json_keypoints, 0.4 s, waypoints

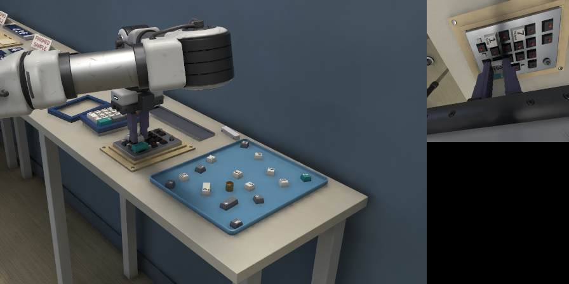R 604 244 52, -1 0 -100, 97 22 -1, 17. Base. Camera 225 -798 593, 43 78 -45, 88 -47 3
{"arm": {"points": [604.7, 243.8, 172.5, 586.0, 239.6, 52.6, 622.1, 247.9, 52.4]}, "base": [0.0, 0.0, 0.000]}

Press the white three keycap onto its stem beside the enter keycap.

{"arm": {"points": [604.7, 243.6, 164.6, 587.6, 239.8, 44.7, 620.8, 247.5, 44.6]}, "base": [-0.6, -0.1, 0.000]}
